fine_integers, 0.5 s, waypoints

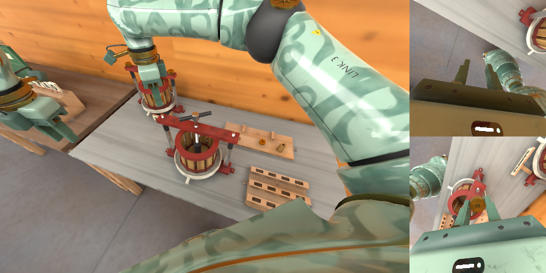R 540 0 1116, -1 0 -100, 100 3 -1, 32. L 479 271 1094, 0 0 -100, -41 -91 0, 36. Base. Camera 129 -23 1393, 59 -20 -78, -32 -95 0
53992,24,111602,-21924,-22489,112,3222,47915,27070,109357,30698,-6645,-70,3628,0,0,0

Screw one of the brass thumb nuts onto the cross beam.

54185,394,108049,-21881,-22563,-80,0,47916,26983,109362,30698,-6645,-76,3628,-6,-21,4
